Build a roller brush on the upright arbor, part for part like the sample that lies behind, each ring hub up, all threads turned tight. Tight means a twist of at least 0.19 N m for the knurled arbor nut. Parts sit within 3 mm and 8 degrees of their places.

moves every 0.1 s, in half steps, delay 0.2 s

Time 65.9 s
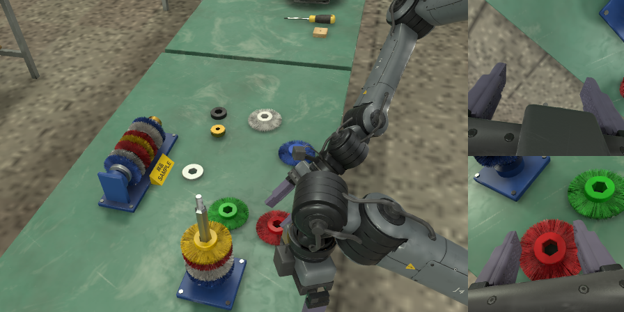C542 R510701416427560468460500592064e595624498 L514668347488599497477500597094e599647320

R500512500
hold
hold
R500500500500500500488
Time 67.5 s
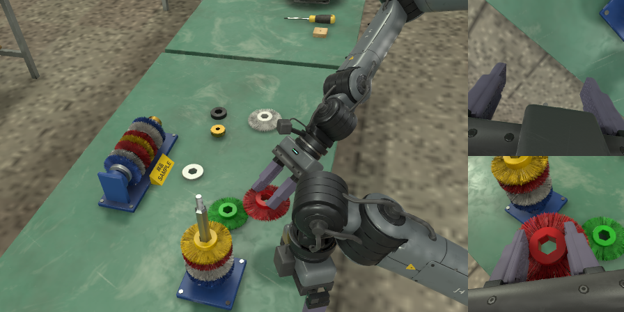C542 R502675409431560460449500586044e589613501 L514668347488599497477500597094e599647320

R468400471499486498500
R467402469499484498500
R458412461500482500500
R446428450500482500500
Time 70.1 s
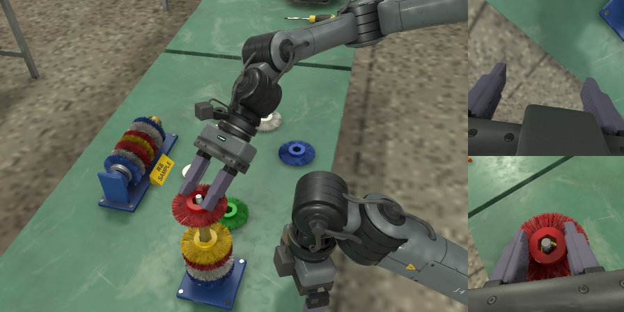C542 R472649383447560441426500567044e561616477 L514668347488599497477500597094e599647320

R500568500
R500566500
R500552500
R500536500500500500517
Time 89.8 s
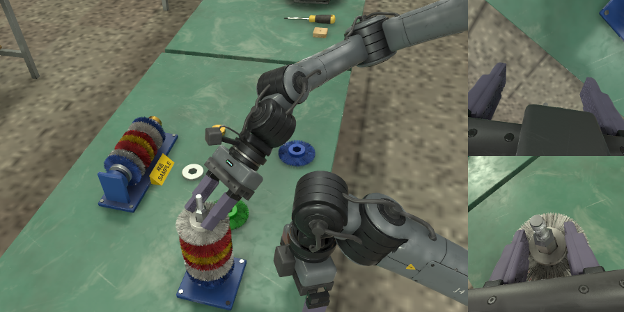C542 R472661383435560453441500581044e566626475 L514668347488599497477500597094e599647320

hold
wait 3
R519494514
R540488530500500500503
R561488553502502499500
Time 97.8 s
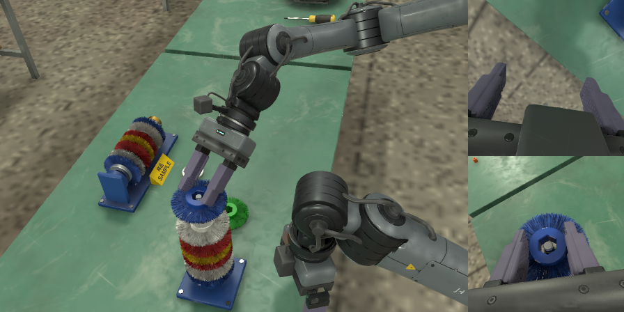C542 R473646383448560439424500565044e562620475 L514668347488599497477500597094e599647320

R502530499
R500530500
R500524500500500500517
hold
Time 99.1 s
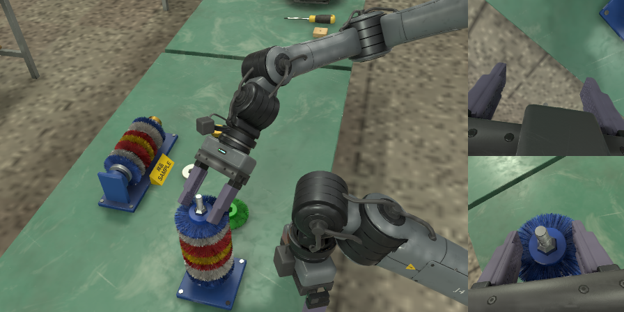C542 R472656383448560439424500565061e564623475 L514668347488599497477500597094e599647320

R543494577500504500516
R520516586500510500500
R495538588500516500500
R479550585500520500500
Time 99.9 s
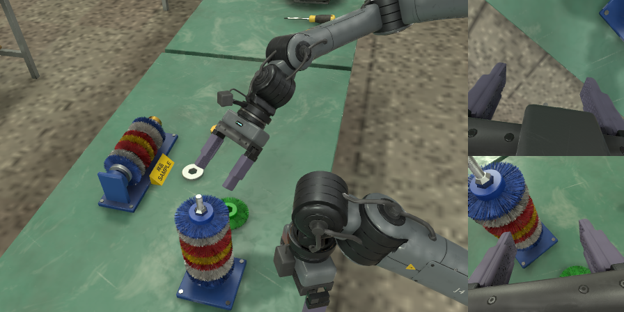C542 R477664414439560448435500576077e580618494 L514668347488599497477500597094e599648320

R469558582500522500500
R470558584501522502500
R470558584501522502500
R470560584500522500500
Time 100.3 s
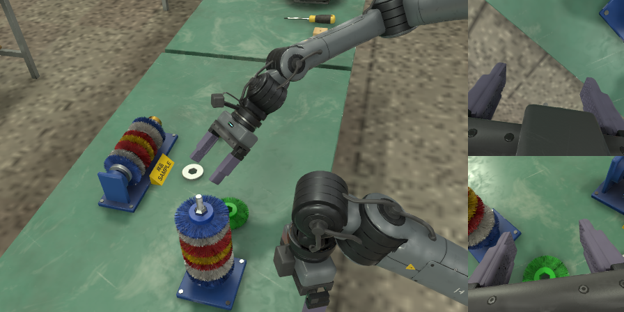C542 R470677432432560459448501586077e584621495 L514668347488599497477500597094e599648320

R469558582500522500500
R471556581500522500500
R473554577500522500500
R478546566500518500500
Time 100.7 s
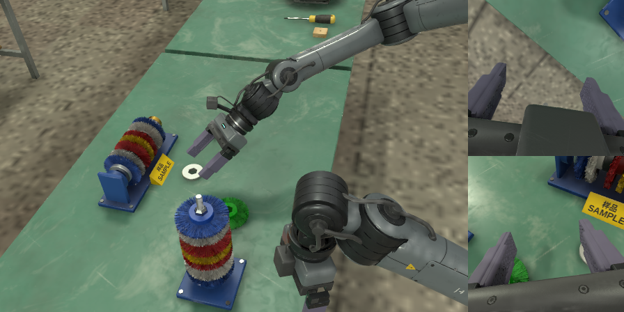C542 R463690451426560470463500593077e584624492 L514668347488599497477500597094e599648320

R482534549500514500500
R489518527
R497506509
hold
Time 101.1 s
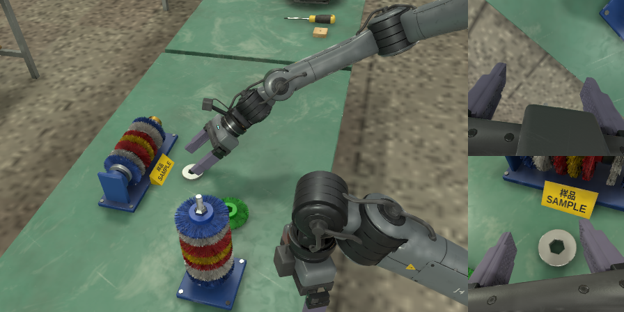C542 R458700465423560480476501597077e582628487 L514668347488599497477500597094e599648320

hold
hold
hold
R494516499500502500500
R489534498
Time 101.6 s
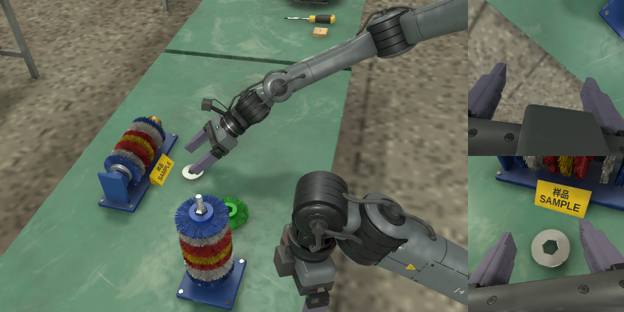C542 R458700466422560481477501597077e581629487 L514668347488599497477500597094e599648320

R491540494
R493534497500502500472
R498522501
R498510501
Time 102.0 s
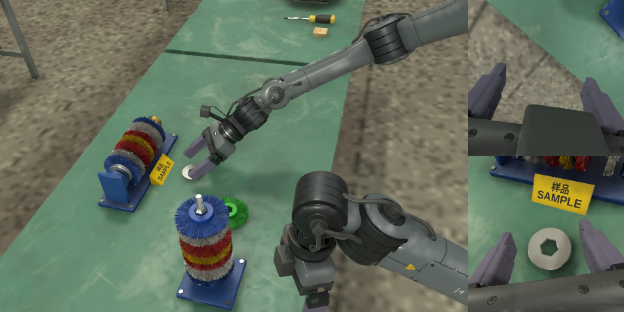C542 R456706466422560482477501597077e579631483 L514668347488599497477500597094e599648320

hold
hold
R502500499500500500490
R502500499500500500490
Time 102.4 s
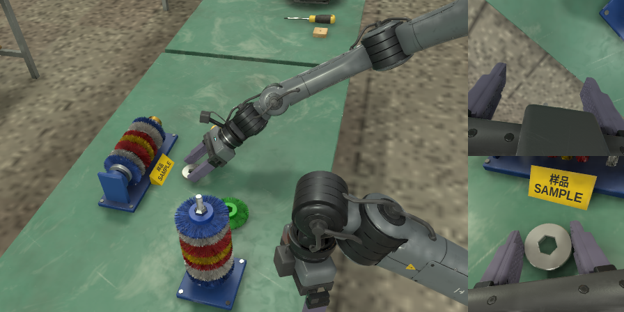C542 R456709466422560482478501598057e577633480 L514668347488599497477500597094e599648320

R500496500502500499490
R500478500
R501454494
R504436478500496500500
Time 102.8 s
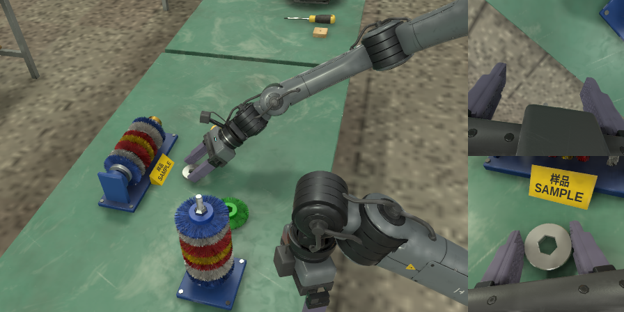C542 R456709466422561483478500598056e578632481 L514668347488599497477500597094e599648320

R508424455498492501500e517480532
R512424436498490501500
R514426425500488500500
R514428425500486500500
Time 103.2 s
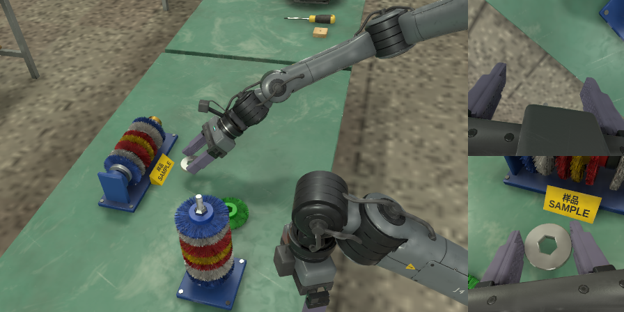C542 R457696461423560481476500597056e581628487 L514668347488599497477500597094e599648320

R512428426500488500500
R514428425500488500500
R513428423500488500500
R514428425500488500500
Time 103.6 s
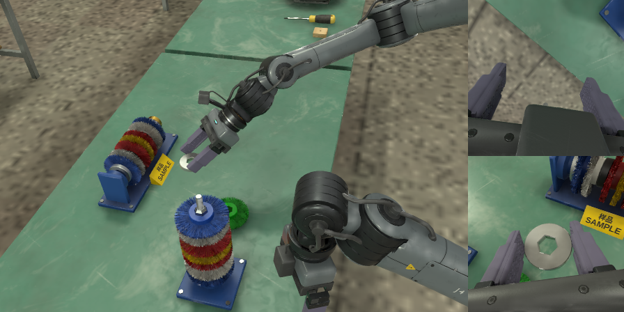C542 R460680444425560474467500594056e582624491 L514668347488599497477500597094e599648320

R514428425500488500500
R514428425500486500500
R514430422497486499500
R515430424497488499500
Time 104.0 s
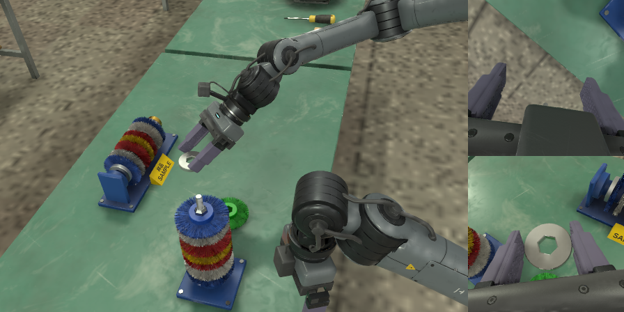C542 R463664428427560468459499591056e578621491 L514668347488599497477500597094e599648320

R515428424500488500500
R515434419500488500500
R514444415500488500500
R518464410500488500500e461512451
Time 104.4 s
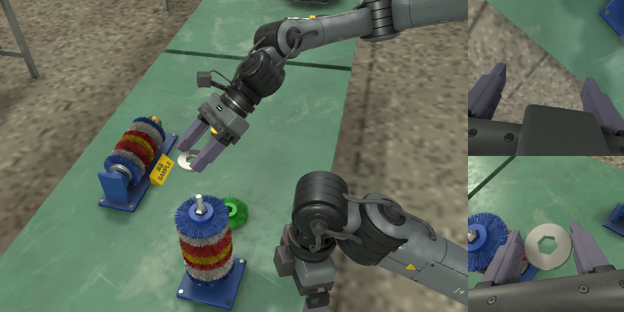C542 R467649411431560460450500587056e572619487 L514668347488599497477500597094e599648320

R518482407500490500500
R516496418500492500500
R511502439500494500500
R504502468
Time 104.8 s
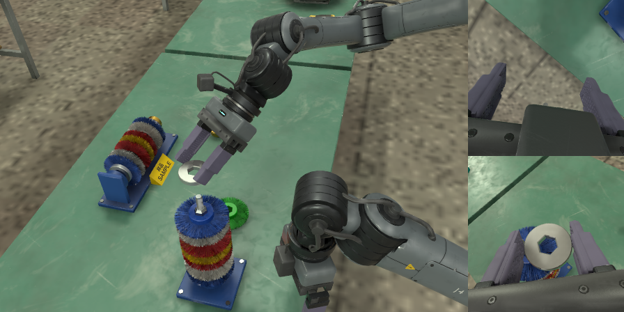C542 R471640391434560455443500582056e564621477 L514668347488599497477500597094e599648320

hold
hold
R501500502
R500502500
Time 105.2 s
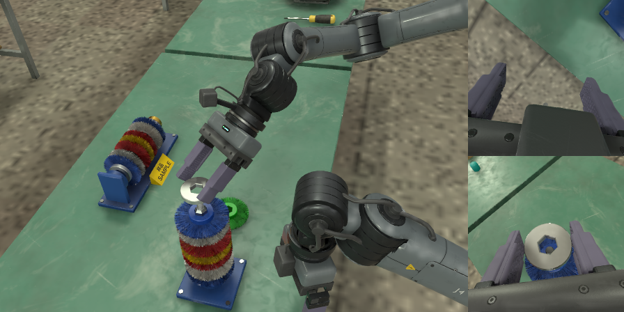C542 R472641383435560453441500581056e561622472 L514668347488599497477500597094e599648320

R500518500
R500534500
R501544502
R501546502
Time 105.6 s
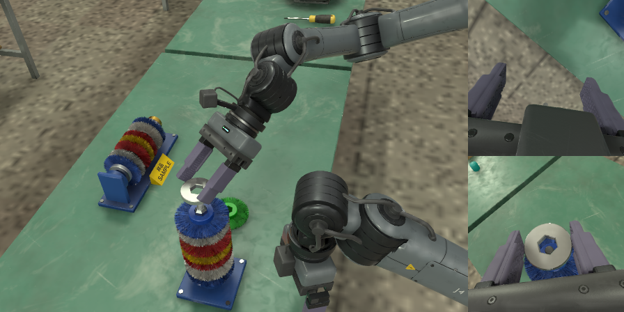C542 R472642383436560453441500581056e562623473 L514668347488599497477500597094e599648320

R500538500
R500526500500500500517
R500514500
R500506500
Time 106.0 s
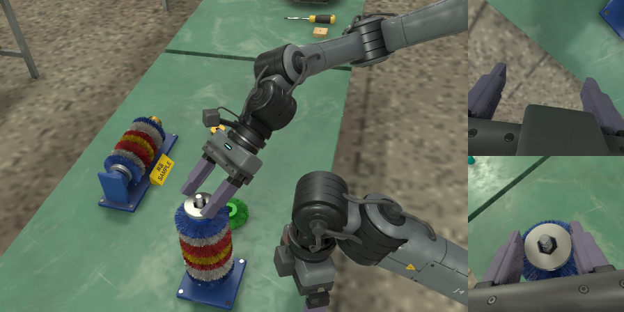C542 R472651383435560453441500581056e564626473 L514668347488599497477500597094e599648320

hold
hold
hold
hold
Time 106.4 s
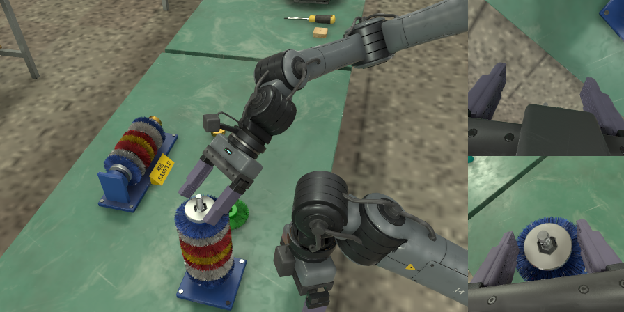C542 R472653383436560453441500581073e565627473 L514668347488599497477500597094e599648320

hold
R519492514
R540488530
R556488556500504500500
R559494576500508500500
R538512590500514500500
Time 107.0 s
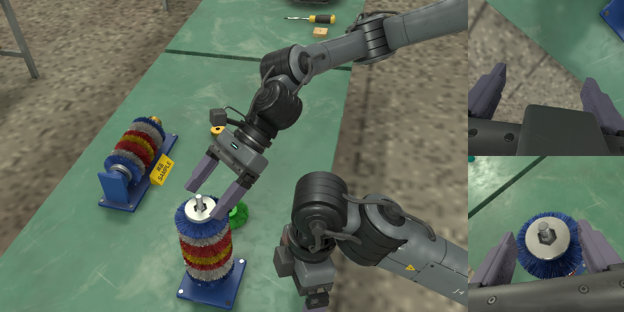C542 R476652386435560453441500581073e568625478 L514668347488599497477500597094e599648320

R512532601500522500497
R494542604500528500500
R487546604500528500500e547484536
R485548605500528500500
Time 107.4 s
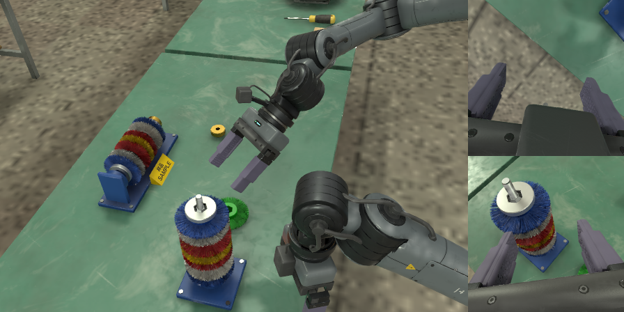C542 R485654405431560460451500587073e580619493 L514668347488599497477500597094e599648320

R488548606500528500496
R488546606500528500500
R488546606501528502500
R488548606501530502500
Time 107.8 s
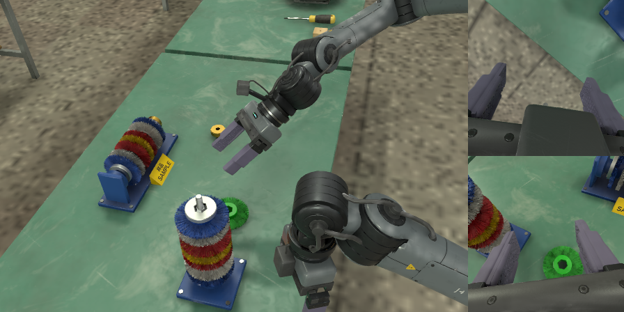C542 R482665428424560476470500595068e589615500 L514668347488599497477500597094e599647320

R489548604500530500500
R489548604500528500500
R489546604500528500496
R489546604500528500500
